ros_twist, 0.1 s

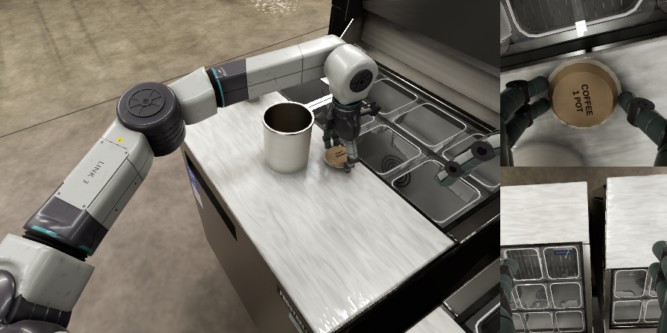R 580 -19 366, 0 0 -100, 0 100 0, 126, tips 0 -75 146, 12 74 147, -12 74 147. L 764 355 30, 8 1 -100, -27 -96 -3, 66, tips 0 42 145, 12 -41 147, -12 -41 147. Camera 320 -30 599, 31 61 -73, 86 -51 -5

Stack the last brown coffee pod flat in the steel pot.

right_twist: {linear: {x: 0.000, y: 0.000, z: 0.000}, angular: {x: 0.00, y: 0.00, z: 0.00}}
right_gripper: {position: 0.126}
right_thumb: {thumb_x: 0.000, thumb_y: 0.000, thumb_z: 0.000}
right_index: {index_x: 0.000, index_y: 0.000, index_z: 0.000}
right_middle: {middle_x: 0.000, middle_y: 0.000, middle_z: 0.000}
left_twist: {linear: {x: 0.006, y: -0.001, z: 0.002}, angular: {x: -0.04, y: -0.01, z: -0.05}}
left_gripper: {position: 0.048}
left_thumb: {thumb_x: 0.000, thumb_y: 0.026, thumb_z: 0.000}
left_index: {index_x: 0.000, index_y: -0.052, index_z: 0.000}
left_middle: {middle_x: 0.000, middle_y: -0.049, middle_z: 0.000}
